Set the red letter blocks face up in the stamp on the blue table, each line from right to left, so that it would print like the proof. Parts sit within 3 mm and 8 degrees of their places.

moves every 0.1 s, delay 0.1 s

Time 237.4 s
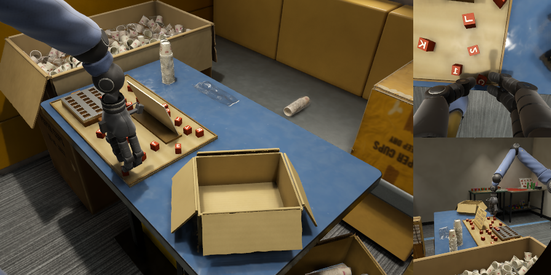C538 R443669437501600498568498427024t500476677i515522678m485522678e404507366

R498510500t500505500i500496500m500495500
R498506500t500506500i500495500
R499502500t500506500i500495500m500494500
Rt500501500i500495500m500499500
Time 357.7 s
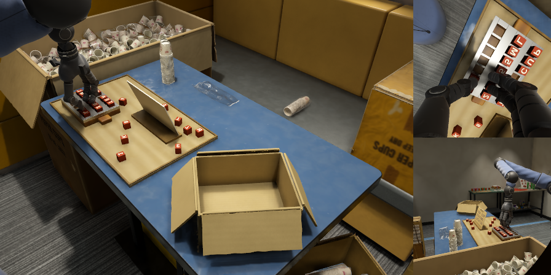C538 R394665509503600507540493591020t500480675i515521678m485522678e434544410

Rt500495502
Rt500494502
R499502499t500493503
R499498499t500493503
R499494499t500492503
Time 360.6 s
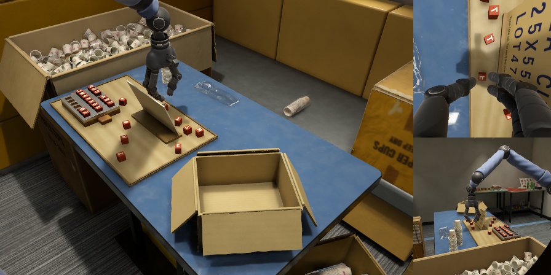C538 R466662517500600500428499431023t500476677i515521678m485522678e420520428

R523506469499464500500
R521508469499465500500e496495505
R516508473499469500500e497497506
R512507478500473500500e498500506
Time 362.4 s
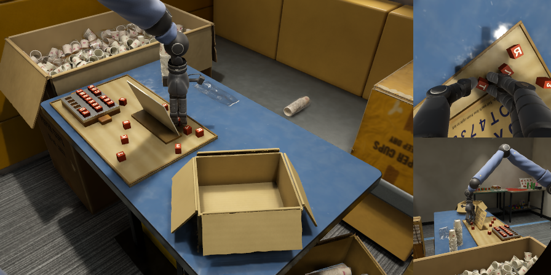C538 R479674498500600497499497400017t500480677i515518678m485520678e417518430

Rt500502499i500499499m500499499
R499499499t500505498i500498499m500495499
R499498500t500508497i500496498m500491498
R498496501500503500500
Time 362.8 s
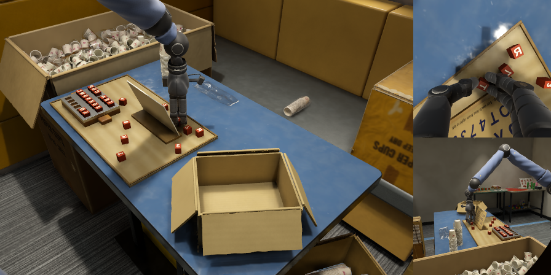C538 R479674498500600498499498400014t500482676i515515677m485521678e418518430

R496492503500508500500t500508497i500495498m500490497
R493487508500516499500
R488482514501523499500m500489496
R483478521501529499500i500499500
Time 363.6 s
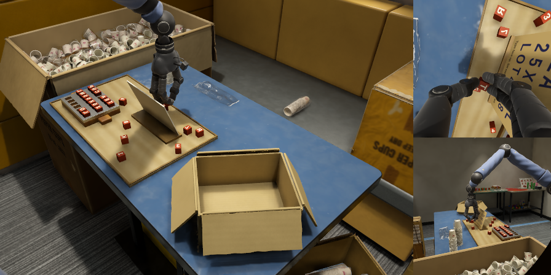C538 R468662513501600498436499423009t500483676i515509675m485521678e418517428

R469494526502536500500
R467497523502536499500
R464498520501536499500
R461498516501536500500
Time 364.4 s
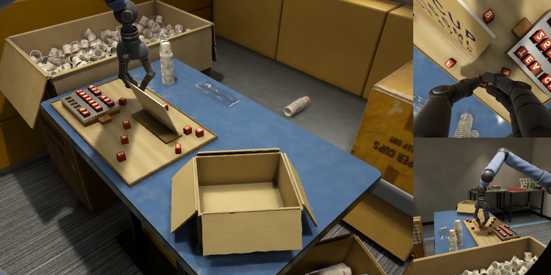C538 R437660530503600501402503522003t500487675i515509675m485515676e423525429

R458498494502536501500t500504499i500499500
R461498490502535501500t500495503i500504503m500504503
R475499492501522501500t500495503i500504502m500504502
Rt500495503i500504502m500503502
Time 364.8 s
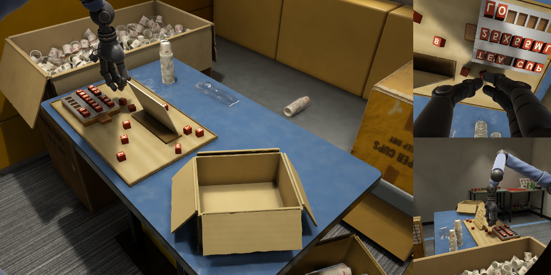C538 R421660527504600502426501567001t500489675i515511677m485513677e425529425

Rm500500501
R499498499500500500500t500496501i500503501m500501501
R499498499500498499500t500491500i500509500m500507500
R499498498500493499500
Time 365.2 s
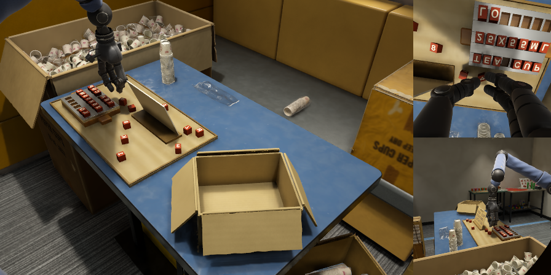C538 R420660527503600502428501569007t500485677i515514678m485515678e426529425

R500498497500486499500
R502498497499479499500
R503498496499472498500t500499500
R503498495499467497500
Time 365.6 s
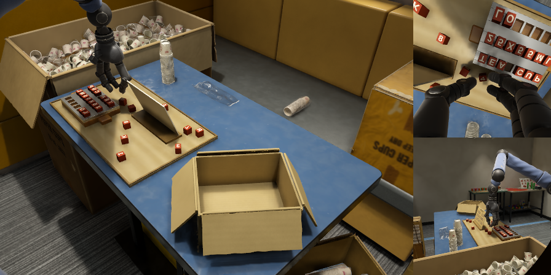C538 R421660526505600502412503548022t500477677i515522678m485521678e425528425

R504498495498465497500
R505498495498464497500
R504498496498464497500
R504499495498464497500
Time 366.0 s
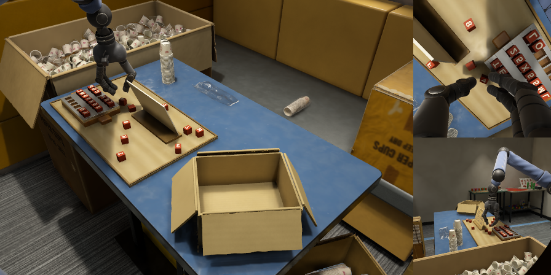C538 R423660524507600503400507497023t500477677i515522678m485522678e422523424

R505498495497464497500
R505498495497464497500
R504499495497465497500
R504499495497465496500
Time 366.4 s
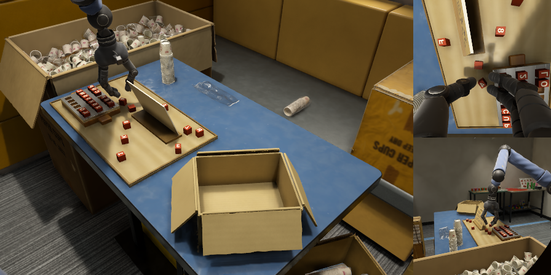C538 R425660523510599503417510445023t500477677i515522678m485522678e419519424

R504501494497464496500
R503504495496464497500e493492506
R504509495496464497500
R504512495496465497500
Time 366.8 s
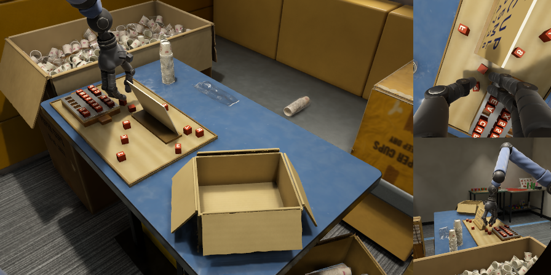C538 R428662521513599504458509410023t500477677i515522678m485522678e415514425

R503513494496468497500
R501511494496471497500
R499507496497478498500
R499504497499487498500
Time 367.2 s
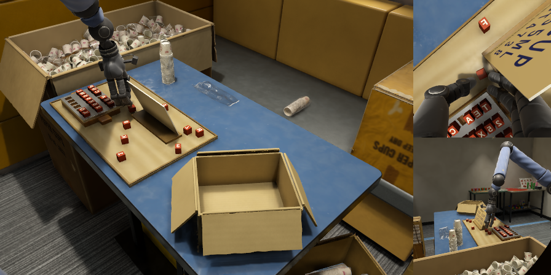C538 R429668519515599504504503400023t500477677i515522678m485522678e413512429

R499502497500494499500
R499499499500498500500
R499498500
hold
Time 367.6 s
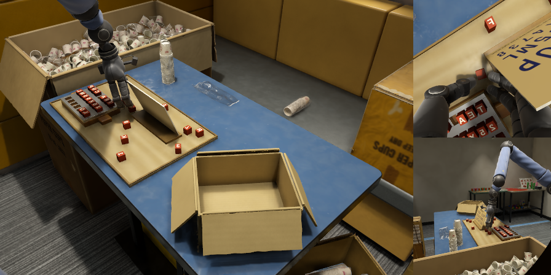C538 R429669518515599504512502401023t500477677i515522678m485522678e413512430

hold
R499502500
R498507500
R498511500
R499512500t500502500i500499500m500498500
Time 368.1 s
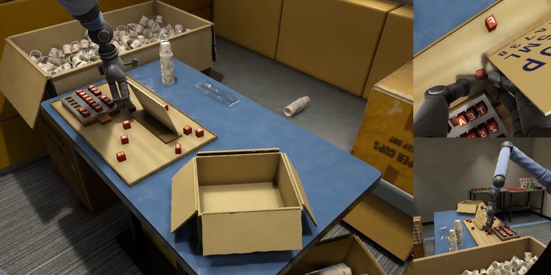C538 R429671518515599504512502401023t500477677i515522678m485522678e414513431

R499508500t500505500i500496500m500495500
R499503499t500505500m500495500
Rt500505500i500501500m500495500
Rt500501500i500499500m500499500
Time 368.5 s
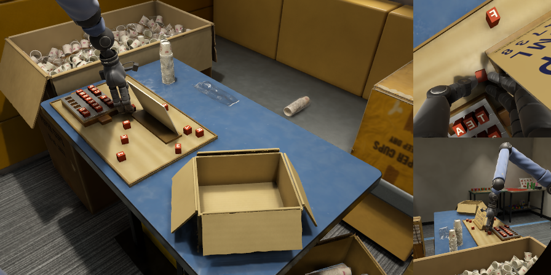C538 R429675519515599504512502401017t500480677i515520678m485518678e415516433

Rt500504498i500496499m500498499
Rt500507497i500492498m500496498
Rt500509496i500492497m500495497
Rt500509497i500491497m500495498
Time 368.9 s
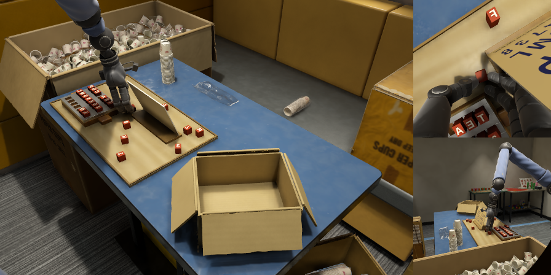C538 R429675519515599504512502401013t500482676i515520678m485515677e415516433

R499495499t500508497
R498489499
R495479498501501501500i500490497
R492470496502503504500e497490481
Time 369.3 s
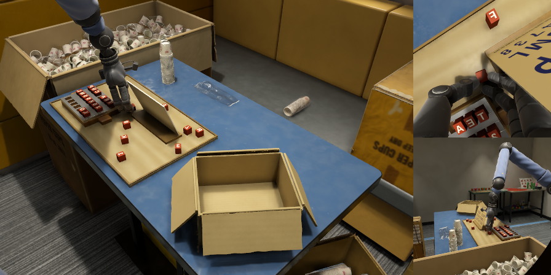C538 R429674518515599504512502401010t500483676i515521678m485510675e415515432

R489471498503506508500e503497475
R486478503504509512500
R488489508505511515500
R491495514505513518500
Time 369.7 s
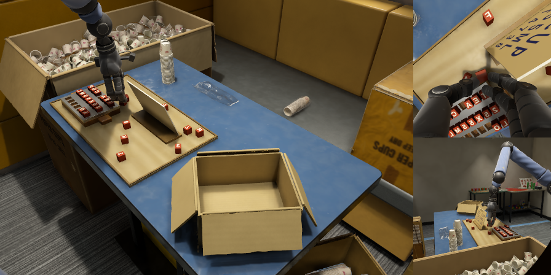C538 R424663518505600508503508400010t500483676i515521678m485510675e415513420

R493499517504514519500
R495499518504514520500
R496499518503514520500
R498499518502513521500
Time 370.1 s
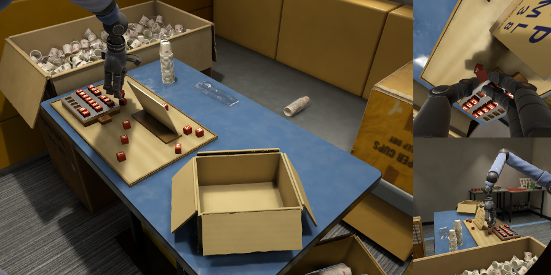C538 R421662526480597516479512403010t500483676i515521678m485510675e426527411

R499499518501512521500
R500500518501513521500
R499502519500512521500
R500504519499511521500
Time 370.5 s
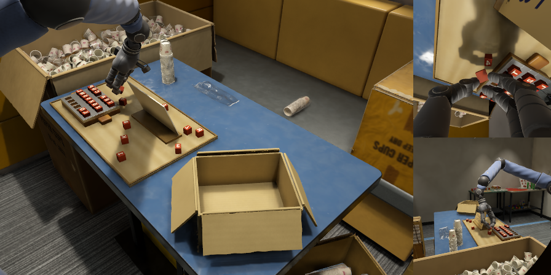C538 R420662535455586525458504410010t500483676i515521678m485510675e435546407

R501506519498511521500e513541506
R501509518498511522500e509533510
R501510516497509520500e507528513
R502510513497507517500e506527513
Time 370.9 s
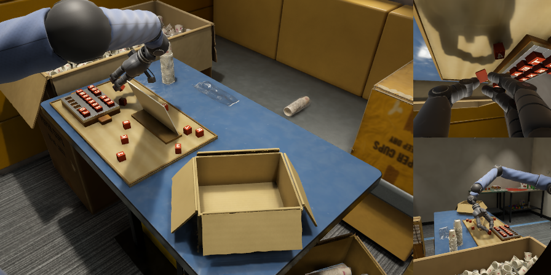C538 R420664542437571531446488417010t500483676i515521678m485510675e441562410

R502510511498506516500e506528509
R502508508498505515500e505528509
R503507506498505513500e505529505
R502506504498504512500e504527505
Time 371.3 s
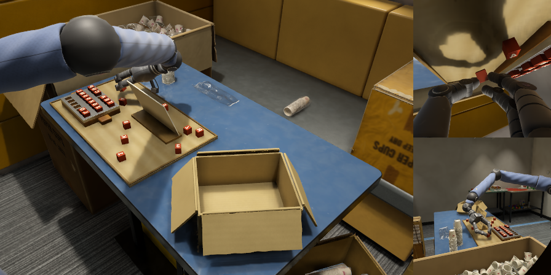C538 R421669549422553535444467424010t500483676i515521678m485510675e443572415

R501504501498503509500
R500502499499502506500
R499499499
Rt500506498i500489496
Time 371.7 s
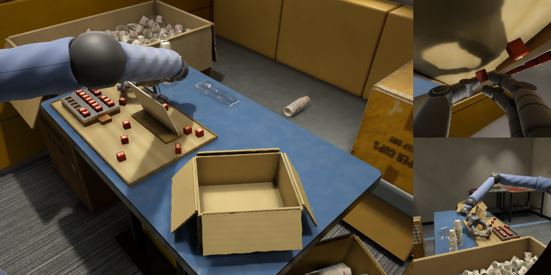C538 R422672550417543537446457428010t500483676i515521678m485510675e444580416

hold
hold
R499501499500501500500
R499503498
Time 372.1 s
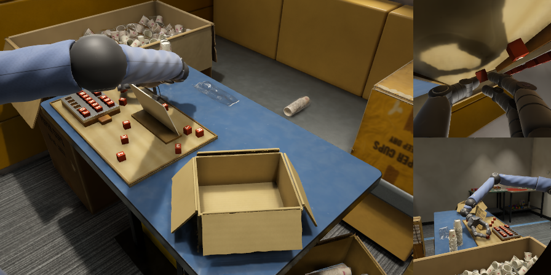C538 R422672550417542537446457428010t500483676i515520678m485510675e444581416

R499503498
R499501498
R500500498
R501500498
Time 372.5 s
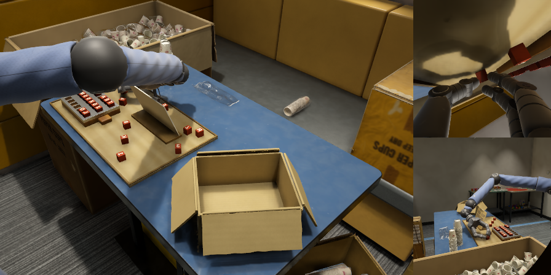C538 R423674550417542538445457428010t500483676i515520678m485510675e444581416

R501500498
R501500498
hold
R500500498t500505498i500491497
